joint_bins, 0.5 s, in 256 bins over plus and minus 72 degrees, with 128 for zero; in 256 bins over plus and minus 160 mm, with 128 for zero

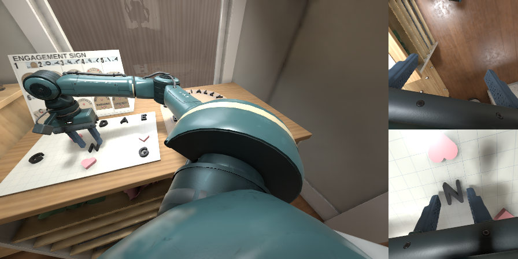R joints 85 48 -76 88 86 -101 95, 510 -274 860, -1 -1 -100, 82 57 -2, 44. L joints 154 33 -120 91 -40 101 -131, 378 176 1136, 0 0 -100, 0 100 0, 110. Torso joints 257. Base. Head -72 40. Camera 56 -81 1194, 24 -73 -64, -95 -31 0

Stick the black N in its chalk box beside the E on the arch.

125 128 127 128 126 131 128 102 128 128 128 128 128 128 128 255 128 128 128 128 128 128
